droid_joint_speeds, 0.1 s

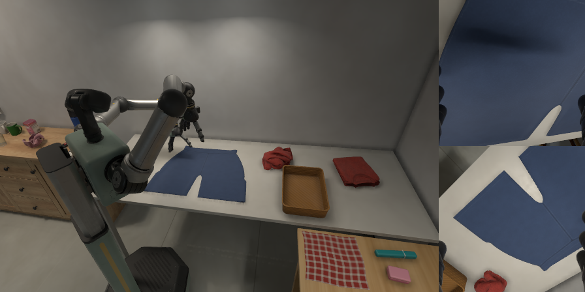R joints 148 19 -120 103 -71 50 77, 475 -98 414, 0 0 -100, 0 100 0, 126, tips 0 -75 145, 23 74 147, 0 74 147, -23 74 147. L joints 89 45 -102 77 -70 25 -106, 579 253 96, -10 -39 -92, 66 -72 24, 126, tips 0 76 145, 23 -74 147, 0 -74 147, -23 -74 147. Torso joints 721. Base. Camera -118 -1032 1108, 51 63 -58, 74 -67 -7

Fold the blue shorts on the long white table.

[0.04, -0.02, -0.01, -0.05, -0.03, 0.06, -0.05, 0.00, 0.000, 0.000, 0.000, 0.000, 0.000, 0.000, 0.000, 0.000, 0.000, 0.000, 0.000, 0.000, 0.39, -0.35, -0.43, -0.21, -0.10, -0.12, 0.01, 0.00, 0.000, 0.000, 0.000, 0.000, 0.000, 0.000, 0.000, 0.000, 0.000, 0.000, 0.000, 0.000, -0.023, 0.000, 0.000, 0.00]
